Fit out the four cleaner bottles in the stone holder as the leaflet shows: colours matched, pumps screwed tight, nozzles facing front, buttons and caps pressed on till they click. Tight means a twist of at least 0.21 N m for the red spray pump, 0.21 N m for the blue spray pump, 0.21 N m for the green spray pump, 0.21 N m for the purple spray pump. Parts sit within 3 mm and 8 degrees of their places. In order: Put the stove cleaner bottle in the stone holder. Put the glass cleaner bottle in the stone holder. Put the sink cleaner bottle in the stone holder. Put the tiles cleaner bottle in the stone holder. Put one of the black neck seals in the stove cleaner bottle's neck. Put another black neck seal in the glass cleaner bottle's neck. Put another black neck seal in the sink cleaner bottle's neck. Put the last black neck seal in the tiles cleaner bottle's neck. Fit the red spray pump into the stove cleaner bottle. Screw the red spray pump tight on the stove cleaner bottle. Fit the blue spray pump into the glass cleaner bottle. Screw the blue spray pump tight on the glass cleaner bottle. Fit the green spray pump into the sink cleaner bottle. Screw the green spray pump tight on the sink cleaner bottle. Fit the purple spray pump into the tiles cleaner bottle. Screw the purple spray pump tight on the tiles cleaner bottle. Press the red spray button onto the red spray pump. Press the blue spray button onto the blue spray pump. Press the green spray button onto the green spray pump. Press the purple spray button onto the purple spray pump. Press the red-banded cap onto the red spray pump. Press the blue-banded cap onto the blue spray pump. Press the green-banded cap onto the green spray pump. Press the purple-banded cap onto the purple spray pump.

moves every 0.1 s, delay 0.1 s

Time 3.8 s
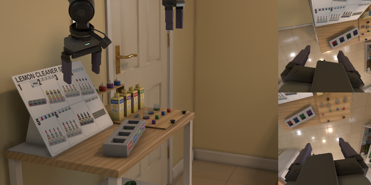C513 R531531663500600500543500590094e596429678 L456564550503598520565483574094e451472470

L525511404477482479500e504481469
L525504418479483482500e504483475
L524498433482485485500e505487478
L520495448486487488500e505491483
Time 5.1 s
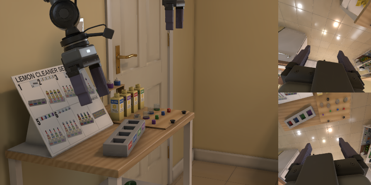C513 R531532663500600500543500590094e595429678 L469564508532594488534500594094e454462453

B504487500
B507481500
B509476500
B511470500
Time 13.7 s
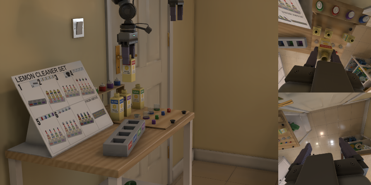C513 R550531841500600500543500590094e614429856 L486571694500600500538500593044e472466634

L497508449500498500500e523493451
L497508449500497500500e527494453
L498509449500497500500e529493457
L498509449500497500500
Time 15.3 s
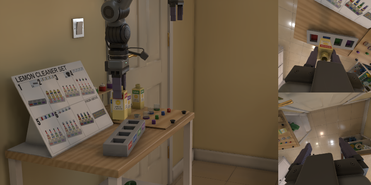C513 R550531841500600500543500590094e614429856 L479587607500600501522499597044e515454586

L499519463499498500500
L498519478
L499517491
L500510498
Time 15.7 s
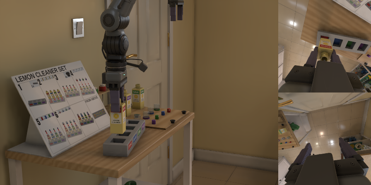C513 R550531841500600500543500590094e614429856 L478595596500600500521500598044e510458589

hold
L500499499
hold
L499501500
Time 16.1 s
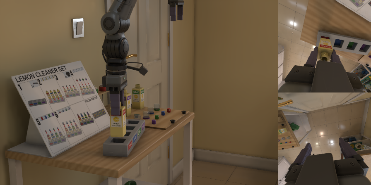C513 R550531841500600500543500590094e614429856 L478596596500600500521500598044e510458589

L499508500
L499515500
L499519501
L500520499
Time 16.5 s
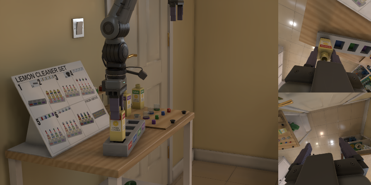C513 R550531841500600500543500590094e614429856 L478602596500600500521500598044e505462592

L500517499
L500513500500500500513e496511505
L500506500
hold
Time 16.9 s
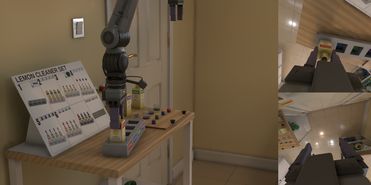C513 R550531841500600500543500590094e614429856 L478608596500600500521500598044e503466594

hold
hold
L500500500
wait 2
L500489500
L500477500
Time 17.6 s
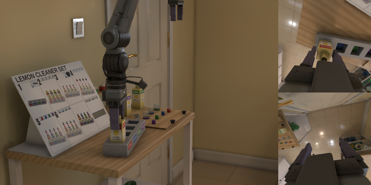C513 R550531841500600500543500590094e614429856 L478607596500600500521500598057e504465594

L500465500
L500458505
L498458517500501500500
L497464530501502499497
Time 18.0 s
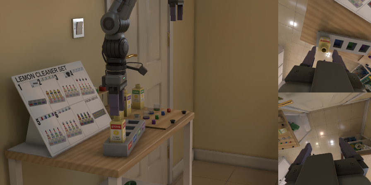C513 R550532841500600500543500590094e614429856 L478591597500600500521500598057e513454587

L497477541501503499500
L497488548500503500500
L496497552500504500500
L495502551500504500500
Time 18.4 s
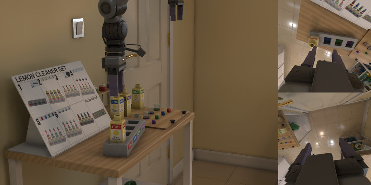C513 R550531841500600500543500590094e614429856 L477582616500600500525500597054e512454587

L496505551500503500500
L497507551500503500500
L496507551500504500500
L496507551500504500500e469516524
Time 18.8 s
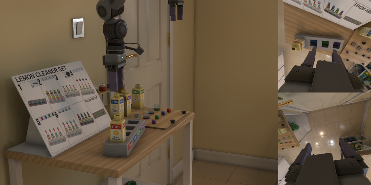C513 R550532841500600500543500590094e614429856 L475585641500600500531500595054e501462595

L496507551500504500500
L495506551500504500500
L497507550500503499500
L496507550500503500500
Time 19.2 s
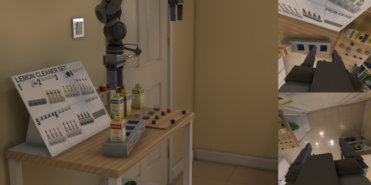C513 R550531841500600500543500590094e614429856 L474587661500600500536500593054e488470609

L496506551500504500500
L497507550500504500500
L496509547500503500500e480515541
L497512540500502500500e484512537
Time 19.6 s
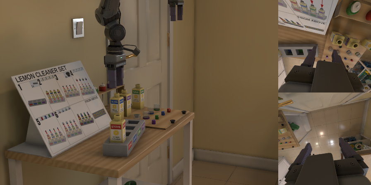C513 R550531841500600500543500590094e614429856 L473591683500600500541500591054e478477626

L498513527500502500500
L500514513
L500509504
L499503501
